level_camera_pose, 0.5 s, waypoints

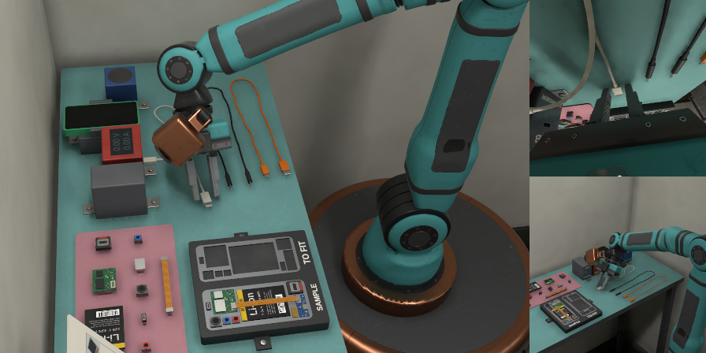R -61 968 933, 17 84 -51, 95 0 32, 26. Camera 1806, 3 70 71, 100 -5 0
R485742483517584449595500532026

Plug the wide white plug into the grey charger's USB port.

R485742483517584449595500532000
